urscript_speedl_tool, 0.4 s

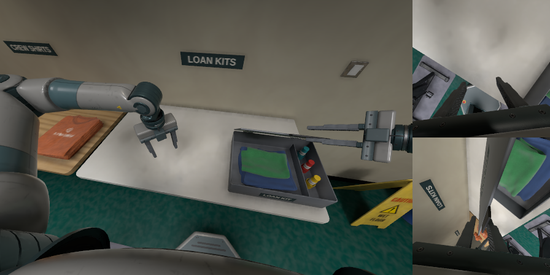R 359 346 318, -63 54 56, -13 64 -76, 29. L -174 468 343, -5 100 9, 86 0 51, 80. Base. Head 7 49. Camera 726, 0 75 66, 100 0 0

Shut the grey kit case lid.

speedl(in_tool([0.000, 0.000, 0.000, 0.00, 0.00, 0.00]), a=5) # right
rq_move(197) # right
speedl(in_tool([0.000, 0.000, 0.000, 0.00, 0.00, 0.00]), a=5) # left
rq_move(96) # left
set_base([0.000, 0.000, 0.000])
set_head([0.00, 0.00])
